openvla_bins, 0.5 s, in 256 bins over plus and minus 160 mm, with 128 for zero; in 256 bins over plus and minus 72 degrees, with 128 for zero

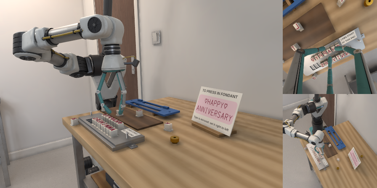R -91 60 731, 5 98 17, -43 18 -89, 39, tips 0 -26 200, 22 13 199, -22 13 200. Camera 268, -4 -98 -19

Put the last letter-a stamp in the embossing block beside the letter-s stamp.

86 111 220 128 127 128 56 128 128 128 128 128 128 128 128 128
